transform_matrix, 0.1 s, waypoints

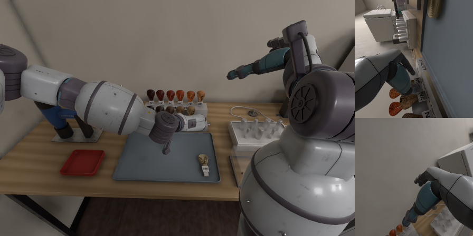R 673 25 401, 62 68 -39, 79 -52 33, 119, tips 21 -14 152, 30 130 154, 6 130 155. L 777 213 64, 79 37 -48, -45 89 -4, 20, tips 22 -29 153, 23 -84 155, 9 -55 84. Camera 227 36 540, 70 32 -63, 42 -91 0
right matrix: -0.019 0.787 0.617 0.673 0.511 -0.523 0.683 0.025 0.859 0.328 -0.392 0.401; gripper: 0.119; thumb: 0.021 -0.014 0.152; index: 0.030 0.130 0.154; middle: 0.006 0.130 0.155
left matrix: -0.412 -0.446 0.794 0.777 -0.248 0.894 0.374 0.213 -0.877 -0.043 -0.479 0.064; gripper: 0.020; thumb: 0.022 -0.029 0.153; index: 0.023 -0.084 0.155; middle: 0.009 -0.055 0.084

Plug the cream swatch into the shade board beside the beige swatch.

right matrix: -0.019 0.784 0.620 0.673 0.510 -0.525 0.681 0.025 0.860 0.330 -0.390 0.401
left matrix: -0.408 -0.447 0.796 0.763 -0.247 0.894 0.375 0.207 -0.879 -0.043 -0.475 0.070; gripper: 0.019; thumb: 0.021 -0.030 0.154; index: 0.023 -0.085 0.155; middle: 0.009 -0.055 0.089
